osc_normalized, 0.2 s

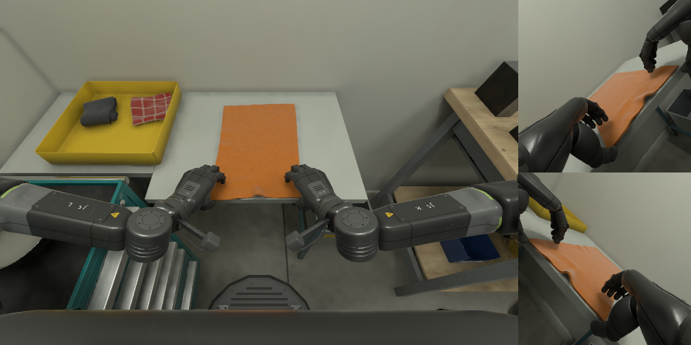R 353 -92 21, 38 14 -92, 86 31 40, 53, tips 15 13 124, 21 81 126, 4 81 126, -13 81 121, -28 84 109. L 352 113 23, 38 -14 -91, -86 32 -41, 47, tips 15 -16 125, 21 -78 126, 4 -78 125, -13 -78 121, -27 -80 109. Base. Head 0 55. Camera 71 0 529, 56 0 -83, 0 -100 0

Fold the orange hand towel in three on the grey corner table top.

[0.000, -0.001, -0.048, 0.000, 0.000, 0.000, -0.11, 0.000, 0.000, 0.000, 0.000, 0.000, 0.000, 0.000, 0.000, 0.000, 0.000, 0.000, 0.000, 0.000, 0.000, 0.000, 0.001, 0.001, -0.054, 0.000, 0.000, 0.000, 0.02, 0.000, 0.000, 0.000, 0.000, 0.000, 0.000, 0.000, 0.000, 0.000, 0.000, 0.000, 0.000, 0.000, 0.000, 0.000, 0.000, 0.000, 0.000, 0.000, 0.000]
